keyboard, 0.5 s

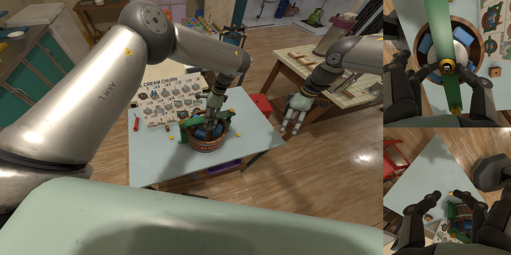R 453 487 391, 0 100 0, -33 0 -94, 23, tips 0 -21 145, 23 102 129, 0 20 147, -23 101 131. L 83 514 426, -20 98 -5, -3 5 100, 29, tips 0 24 145, 23 -77 145, 0 -22 146, -23 -78 145. Base. Camera 735, 0 83 56, 100 0 0

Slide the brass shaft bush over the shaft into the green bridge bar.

L> d1 f5 w1 x15
